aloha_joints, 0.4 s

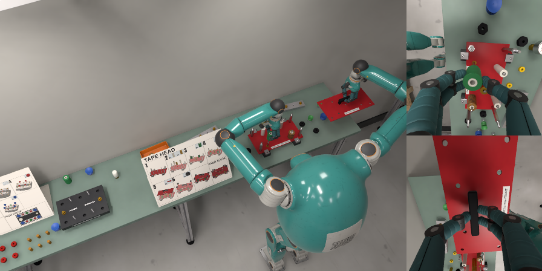R joints 104 98 -88 101 -73 90 24, 416 -432 1062, 0 0 -100, -100 0 0, 9, tips 0 -14 145, 12 12 146, -12 12 146. L joints 97 41 -66 106 -85 96 86, 401 30 1011, 1 1 -100, 100 1 1, 24, tips 0 20 145, 12 -22 147, -12 -21 146. Torso joints 476. Base. Camera -486 714 2639, 52 -18 -83, -38 -92 -4
[1.696, 0.710, -1.160, 1.847, -1.488, 1.679, 1.509, 0.19, 0.000, 0.020, 0.145, 0.012, -0.022, 0.147, -0.012, -0.021, 0.146, 1.816, 1.710, -1.528, 1.765, -1.265, 1.563, 0.423, 0.07, 0.000, -0.014, 0.145, 0.012, 0.012, 0.146, -0.012, 0.012, 0.146, 0.476, 0.000, 0.000, 0.000]

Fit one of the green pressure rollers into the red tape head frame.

[1.681, 0.712, -1.167, 1.854, -1.506, 1.666, 1.508, 0.08, 0.000, 0.006, 0.140, 0.012, -0.008, 0.143, -0.012, -0.008, 0.142, 1.819, 1.708, -1.526, 1.763, -1.264, 1.568, 0.423, 0.00, 0.000, 0.024, 0.118, 0.012, -0.022, 0.124, -0.012, -0.020, 0.127, 0.476, 0.000, 0.000, 0.000]
